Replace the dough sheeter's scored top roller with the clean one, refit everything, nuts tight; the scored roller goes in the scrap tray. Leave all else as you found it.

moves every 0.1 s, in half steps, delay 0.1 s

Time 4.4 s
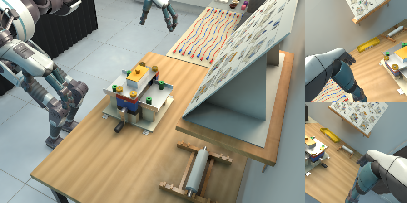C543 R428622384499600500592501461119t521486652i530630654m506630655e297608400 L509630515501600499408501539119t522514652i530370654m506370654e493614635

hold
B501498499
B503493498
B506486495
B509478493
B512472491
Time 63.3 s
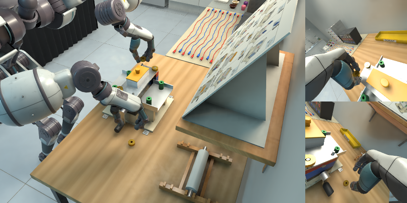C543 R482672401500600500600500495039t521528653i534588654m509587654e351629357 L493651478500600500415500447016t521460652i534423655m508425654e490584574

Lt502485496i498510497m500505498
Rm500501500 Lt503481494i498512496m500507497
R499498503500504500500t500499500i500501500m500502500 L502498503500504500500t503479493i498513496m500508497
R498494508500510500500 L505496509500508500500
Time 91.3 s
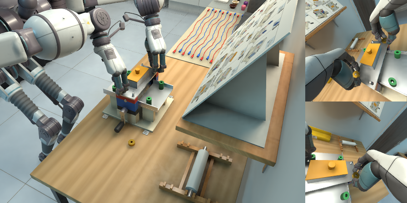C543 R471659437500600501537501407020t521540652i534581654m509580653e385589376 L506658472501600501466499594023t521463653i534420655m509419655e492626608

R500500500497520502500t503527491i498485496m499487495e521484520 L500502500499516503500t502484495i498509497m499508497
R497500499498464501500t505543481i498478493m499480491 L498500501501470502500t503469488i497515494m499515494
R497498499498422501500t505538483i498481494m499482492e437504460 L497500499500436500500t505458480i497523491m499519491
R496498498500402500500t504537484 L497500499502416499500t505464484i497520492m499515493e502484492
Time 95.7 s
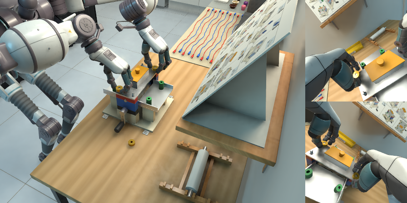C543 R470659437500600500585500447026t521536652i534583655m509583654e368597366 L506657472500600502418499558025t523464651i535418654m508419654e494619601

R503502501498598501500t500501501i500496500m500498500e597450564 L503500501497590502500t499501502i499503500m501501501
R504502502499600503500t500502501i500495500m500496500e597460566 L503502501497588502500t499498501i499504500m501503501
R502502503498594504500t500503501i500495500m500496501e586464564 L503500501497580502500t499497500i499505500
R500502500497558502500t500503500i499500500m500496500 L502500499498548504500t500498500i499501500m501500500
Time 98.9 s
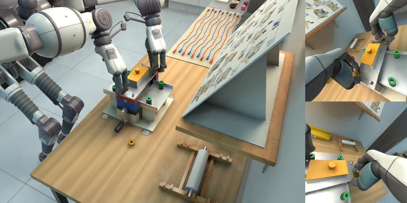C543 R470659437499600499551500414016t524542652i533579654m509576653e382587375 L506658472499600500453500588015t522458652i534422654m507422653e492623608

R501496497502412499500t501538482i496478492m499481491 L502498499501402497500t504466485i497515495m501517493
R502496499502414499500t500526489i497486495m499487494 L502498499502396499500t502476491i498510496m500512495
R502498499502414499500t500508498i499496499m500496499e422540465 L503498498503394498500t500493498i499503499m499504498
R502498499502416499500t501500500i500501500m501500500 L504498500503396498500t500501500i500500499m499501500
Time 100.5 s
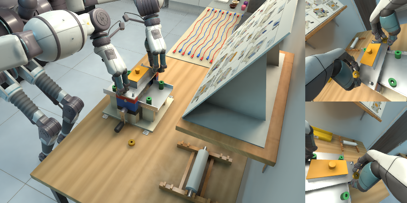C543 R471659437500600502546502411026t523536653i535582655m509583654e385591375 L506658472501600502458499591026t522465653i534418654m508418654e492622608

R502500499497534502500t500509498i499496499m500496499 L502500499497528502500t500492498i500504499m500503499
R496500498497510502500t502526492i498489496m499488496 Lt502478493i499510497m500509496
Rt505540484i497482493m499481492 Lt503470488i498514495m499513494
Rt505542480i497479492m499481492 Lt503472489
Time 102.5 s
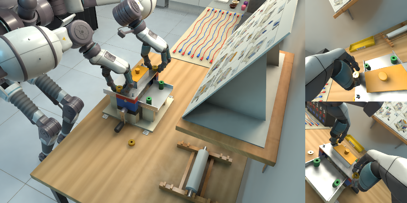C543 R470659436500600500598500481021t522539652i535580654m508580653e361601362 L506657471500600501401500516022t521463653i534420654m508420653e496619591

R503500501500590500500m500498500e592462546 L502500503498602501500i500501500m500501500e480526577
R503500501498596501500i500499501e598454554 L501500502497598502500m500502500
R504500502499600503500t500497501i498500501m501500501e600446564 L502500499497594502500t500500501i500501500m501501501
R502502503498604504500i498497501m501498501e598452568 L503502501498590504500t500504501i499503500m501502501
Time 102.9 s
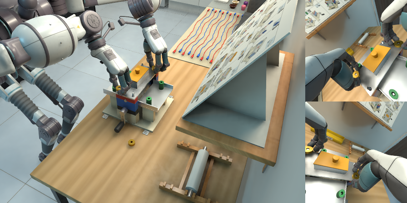C543 R471659436501600501563501422024t521537652i535582654m508581653e377594370 L506657472501600502442499582023t521463652i534419654m508420653e493623606

R503500501497592502500t500497501i499496500m501497501e578440570 L503500501498578504500m500498501
R500500500497556502500i500495500m500496500 L502500499497548502500i500503500
R500498500497522502500t501506499i500498499m500498499 Lt501488497i499504498m500505498
Rt502522494i499492497m500491496 L497498499t503469490i498513496m499515494
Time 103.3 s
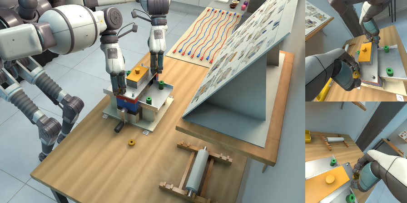C543 R471659437500600500509500400024t521534653i534578655m509580655e392585382 L507658472501600500490500599026t521466653i534421654m509419654e493628607

Rt504537486i497484494m499483492 Lt505458482i497519493m499521491
Rt505543480i497479492m499479490 Lt506458481i497521492
R500498500500472500500t505541480 L500498500501476502500i497521492m499518492
R499496498500432500500t505541480i496477491m498477489e440502461 L499498498501442502500
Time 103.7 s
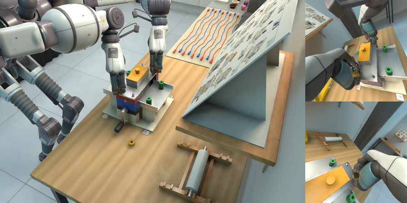C543 R471659437499600499507499400016t522541652i534576654m509578654e393585383 L507658472501600500491500600015t521459652i534423654m509424653e493628607

R496496498500404500500t506540481i496479492 L498496497502418499500e501482497
R496496498500398500500t506537483i496481493m499480491 L498496497501412497500t505462482i496519492m499516492
R498496497502400499500t505532487i497483494m502486494e397536438 L501496497501408497500t505465485i496517494m500515493
R500494496502406499500t504528489i497485495m502489495 L501496497501404497500t504468486i497516494m500514494
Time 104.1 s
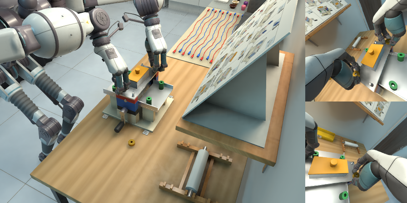C543 R471659437498600499559500419013t521542652i534576654m506575653e379587374 L506657472499600500446499584014t521459652i534423653m508425653e493625607

R501494497501412497500t503524492i497487496m501490496e407540452 L501496497502398496500t503469488i498515495m500512495
R501498497502416499500t502520493i497489496m500492496 L502494496503396498500t503470488
R501498497503416498500t501517495i497490497m500493497e425542467 L502494496503396498500t503472489i497514495m500511495e518472392
R501498497503430498500t501516495i498491497m501494497 L503494498503414498500t503473489i497513495
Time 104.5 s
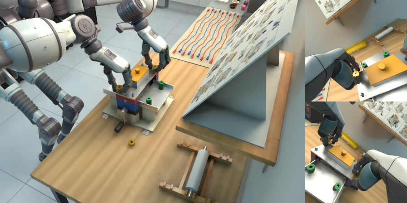C543 R470658437499600498595500470015t522541652i534577654m508576654e362595365 L506657471499600499405499530015t522459652i534423654m508425653e496621593

R501498497503460498500t502519494i498488496m501492497 L503492501503452498500t502474490i497512496m500510496
R502500499502486499500t502521492i498487495m500491496 L503494501503484498500
Rt502524491i497486495m500489496 Lt503473490m500511495
Rt503526491i497486495
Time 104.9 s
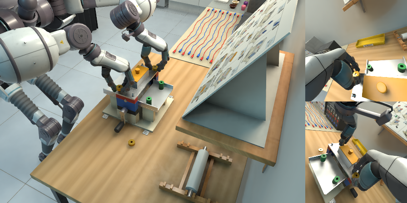C543 R471658436500600499600500502015t522541652i535576654m508576653e355599361 L506657471499600500400499491015t521460652i533423654m508425653e498619581

R500498500t504529488i496484494m500487494 Lt502478492i498510496m500508496
R501490502t504528489 L503496501t501491498i499504499m500503499e499490503
R501480502t504527490i496485495m500488495 L504500502500502500500t500501500i500499500m500499500e497478506
R501478502t503526490m500489495 L503500501500504500500e497478511
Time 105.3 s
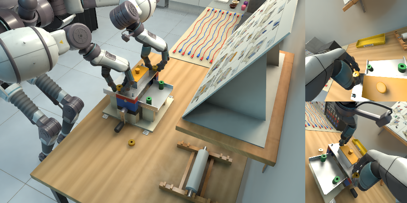C543 R471658436500600499600500502014t521541652i534576654m508576653e355599361 L506657471500600500400500491016t521460652i533423654m508424653e498618581

R500480500 L503500501500510500500i500499500m500499500e495476512
R500486500t503523492i497486495m500490496 L501502502501538502500t500499499i500499500m500499500e494492545
R500490500t503522492m500491496 L501502502499574503500t500501499i500497500m500497500
Rt502521492 L500500504499598503500t500501499m500496500
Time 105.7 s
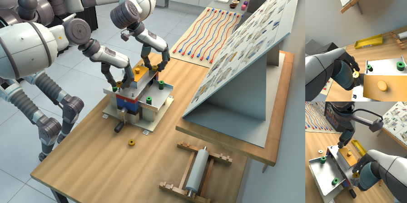C543 R471654436501600499600499502015t521541652i534577654m508576653e355598362 L506657471500600501400500502020t522463652i533422654m508423653e497614585

Rt502521493 L500500504498604501500t499501500i500499500
L501500502497602502500i500501500m500499500
Rt503524492i497485495m500490496 L500502500497598502500t500501500i500501500
L501500502497596502500t500501501i500499501m501499501e487528545
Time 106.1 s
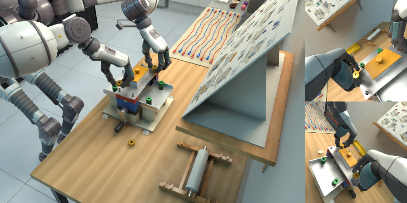C543 R471653437501600499600499502015t521541652i534577654m508576653e355598362 L507657472500600502424499565025t521465652i533419654m508419653e494621602

L501500502497592502500t500498501i500502501m501503501
L503498501497588502500i500504500
Rt502521492i497486495m501491496 L503502501498562504500t500496501i500505500m500505500
L502500499499524503500t500496500i500501500m501500500
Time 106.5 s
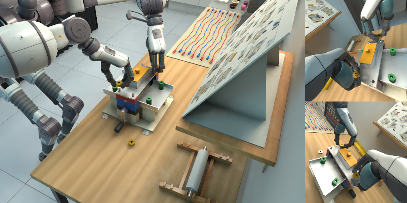C543 R470653436501600499600499502015t521541652i534577654m508576654e355597362 L507657472501600501477499597022t521464653i534421655m509421655e492626608

Rt502520493m501491497 L500500500500478500500t501489497i499507498m500505498e498490508
Rt503522492 L498498501500442500500t503472489i498515494m499512494
Rt503524491i497485494m500490496 L498498501500420500500t505465485i497519493m498516492
L499496498499410498500t504469487m499515493
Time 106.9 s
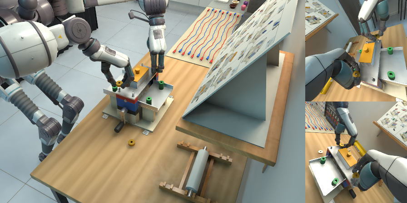C543 R471653436500600499600500502015t521541652i534577654m509577654e355598362 L507658472500600501471499596016t521460653i534422655m509424654e492626608

Rt503523492i497485495 L499496498501406497500t505467486i496520493m499516493
Rt503524491m500489495 L501494497501402497500t504468487
L501494497502398499500t504470488i497518494m500514494
L501494497503390498500t503472490i497516495m501511496
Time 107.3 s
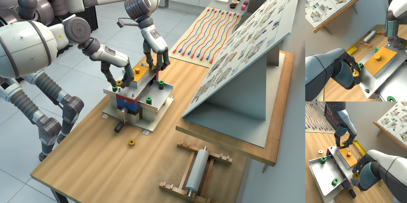C543 R471653436500600499600500502015t521541652i534577654m508576654e355597362 L506657472499600500419500559014t522459652i534423654m507426653e494622602

L502492496503390498500t502476492i498513496m501509497e518474381
L501492497504424495500t501480493i498511496m500508497e510476411
L502492499502466496500t502484495i498509497m500506497
Lt502489497i498505498m500504498
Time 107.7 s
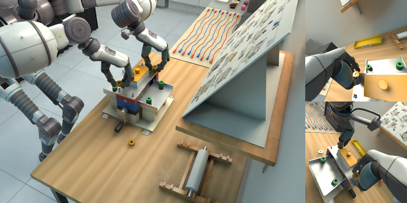C543 R471653436500600499600500502015t521541652i534577654m508576654e355597362 L506657471499600499400499494016t520461653i534424654m509425654e497618583

Rt503523492m500490496 Lt502490498m500503499
L502494499503500501500t502489497
L500494500t502485496i499507498m500504498
L500494500
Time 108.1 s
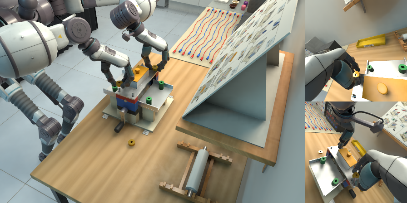C543 R471653436500600499600500502015t521541652i534577654m508576654e355597362 L507657471500600500400500491017t521462653i534424654m509425654e498617581

R494500497 L500496500500502500500t501492498i499504499m500502499
R481500490t503522492m500491496 L500500500500504500500t500499500i499500500m500501500e498486504
R464504482500502500500 L500500500t500501500i500499500m500499500e497478506
R449508472 L500500500500504500500t500501500i500499500e496474509
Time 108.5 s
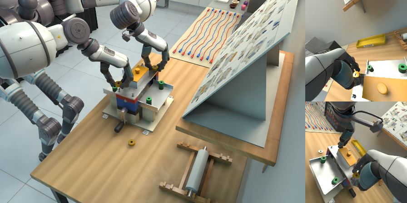C543 R469653436500600499600500502015t521541652i534577654m508576654e353598361 L507657471500600500400500491018t521463653i534424655m509425654e497617582

R444522468501504502500 L500502500501522502500i500499500m500499500e496484528
R451538471 L500502500501560502500t500501500i500499500m500498500e493514560
R457556478501504502500 L501500502499592503500t500504500i500495500m500495500
R462570483e457534490 L500502504498604501500i500497500m500495500
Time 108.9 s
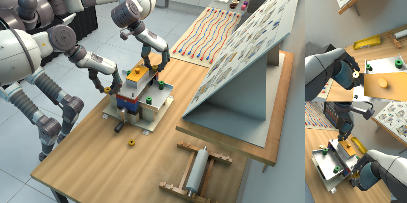C543 R459658430500600500600500500015t521541652i534577654m508576654e341603359 L506657471500600501400500510022t521464654i534422655m509422654e496614587

R463580480500504500500e458538492 L500502504497604502500
R465580479500504500500e461536493 L500500500497598502500t501500500i500499500
R465580479 L500500500497592502500
R468576481501502502500 L502498499497588502500t500494500i500504500m500504500
